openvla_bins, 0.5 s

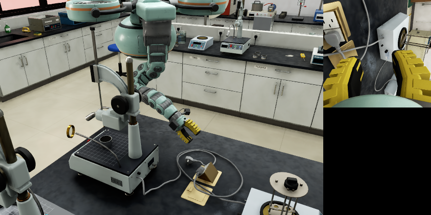R 139 126 1220, 68 71 -20, 49 -64 -60, 41. Camera 879, -1 -89 -46

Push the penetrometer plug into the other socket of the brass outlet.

140 147 138 123 52 150 71
